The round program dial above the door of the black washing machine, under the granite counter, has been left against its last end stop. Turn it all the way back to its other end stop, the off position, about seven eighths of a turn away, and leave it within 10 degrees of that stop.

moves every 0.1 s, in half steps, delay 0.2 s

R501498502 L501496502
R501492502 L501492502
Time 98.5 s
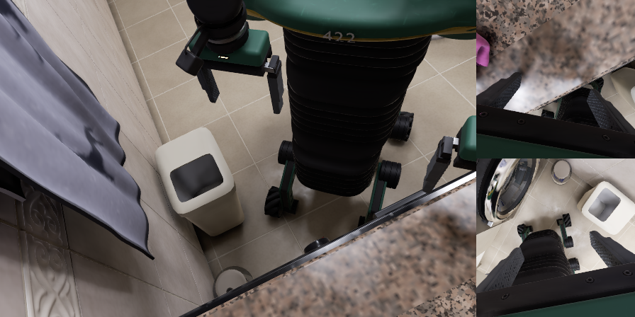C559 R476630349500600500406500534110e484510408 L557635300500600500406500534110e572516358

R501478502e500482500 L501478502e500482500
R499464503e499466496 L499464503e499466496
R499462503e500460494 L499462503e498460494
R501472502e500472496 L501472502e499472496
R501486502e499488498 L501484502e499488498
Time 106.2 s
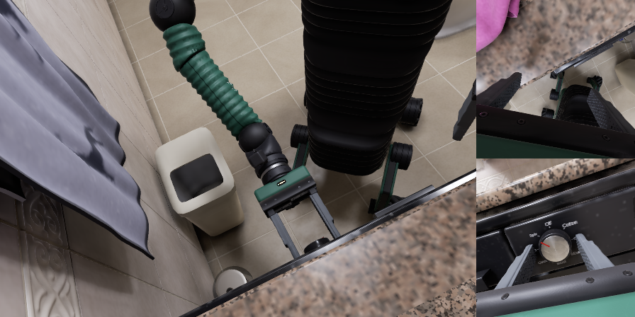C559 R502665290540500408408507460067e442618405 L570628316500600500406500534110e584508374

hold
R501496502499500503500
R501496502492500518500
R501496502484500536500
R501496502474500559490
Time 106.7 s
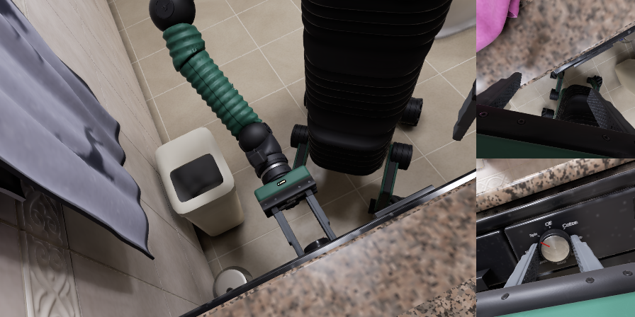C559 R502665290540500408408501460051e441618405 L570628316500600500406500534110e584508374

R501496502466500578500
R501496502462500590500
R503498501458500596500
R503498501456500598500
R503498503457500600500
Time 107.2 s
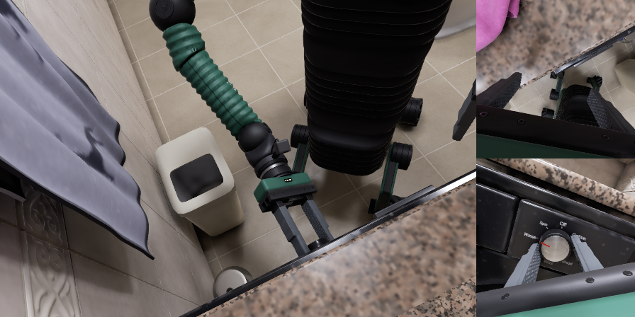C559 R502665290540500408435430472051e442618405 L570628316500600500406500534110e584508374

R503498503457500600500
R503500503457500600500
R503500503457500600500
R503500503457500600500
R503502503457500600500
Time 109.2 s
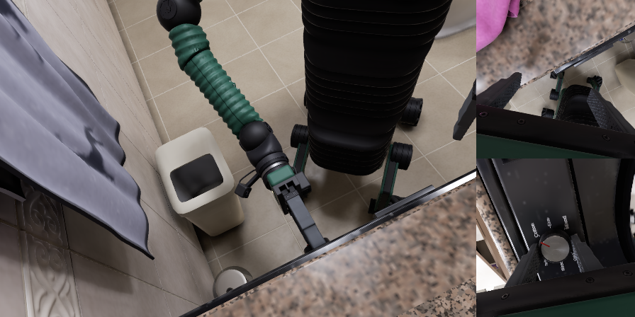C559 R503665290540500408486599494051e443624411 L570627316500600500406500534110e584509374

R497500499475502557500
R497498499483502541500
R497498499489500528500
R498498501492500518500
hold
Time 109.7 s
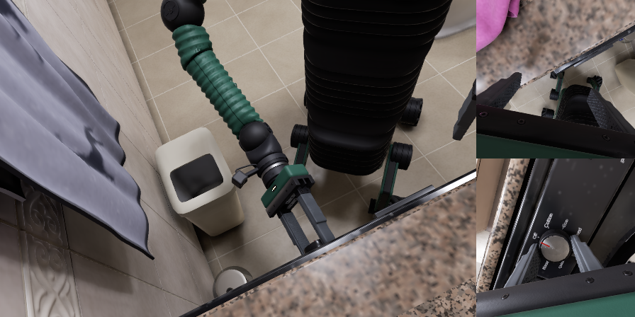C559 R503665290540500408442577474051e443626413 L570628316500600500406500534110e584509374

R498498501498502505500
hold
hold
R497498499500500504520
hold
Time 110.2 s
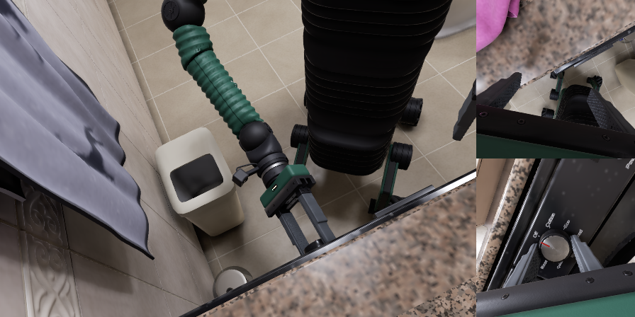C559 R503665290540500408440576474051e444627413 L570628316500600500406500534110e584509374

R500498500
hold
R500496506498500501515
R495496519
R486498535500500500516
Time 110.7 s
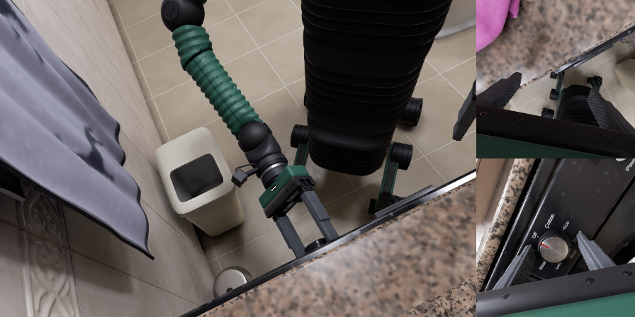C559 R502665290540500408439575474085e443627413 L570628316500600500406500534110e584509374

R477498558
R469496576500500500510
R467496581
R469496576
R475496559
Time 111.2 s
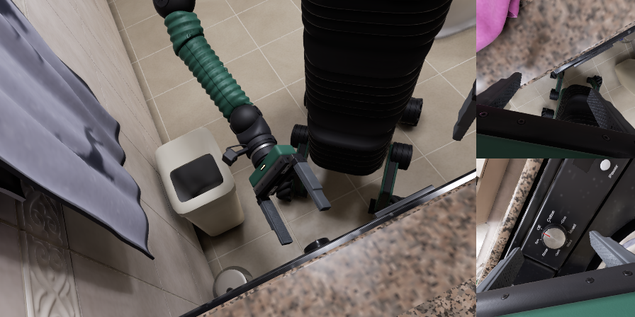C559 R496665306539501408439575474110e436624427 L570628316500600500406500534110e584509374

R485498540
R493498522
hold
hold
hold
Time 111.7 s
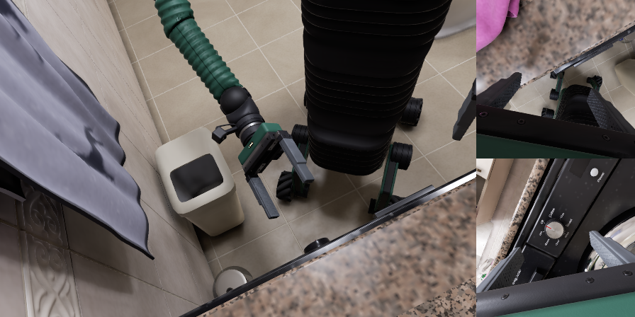C559 R491665315539500408439575474110e433621434 L570627316500600500406500534110e584509374

hold
hold
R503494501
hold
hold
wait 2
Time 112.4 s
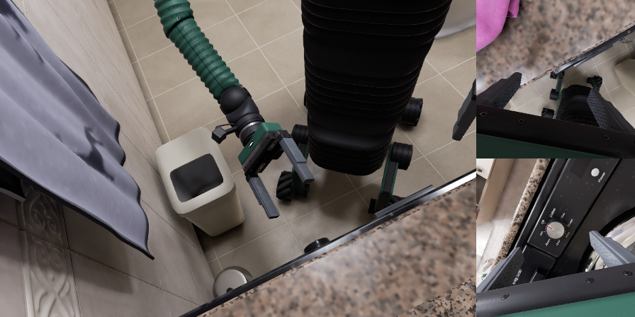C559 R492665315540500408439575474110e433621434 L570628316500600500406500534110e584509374

hold
hold
hold
hold
hold
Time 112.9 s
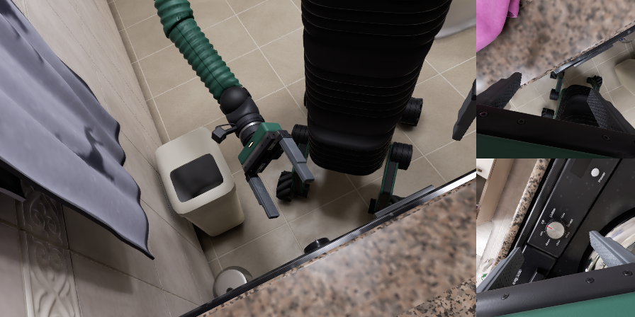C559 R492665315540500408439575474110e433621434 L570628316500600500406500534110e584509374

hold
hold
hold
hold
hold
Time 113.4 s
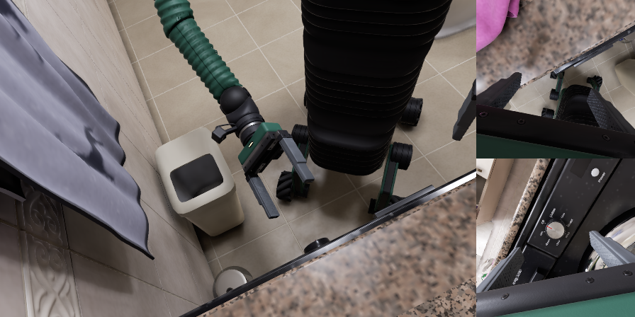C559 R492665315540500408439575474110e433621434 L570628316500600500406500534110e584509374

done
